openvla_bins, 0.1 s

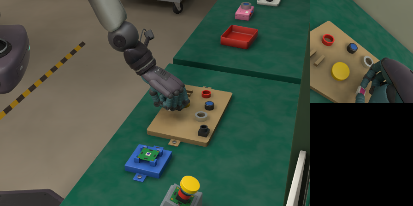R 40 20 1362, 3 84 54, 93 17 -32, 3, tips 18 33 106, 18 59 108, 6 44 68, -10 40 61, -21 40 55. Camera 1577, -3 -84 -54

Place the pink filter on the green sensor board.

126 129 119 128 128 128 1 128 128 128 128 128 128 128 128 128 128 128 128 128 128 128
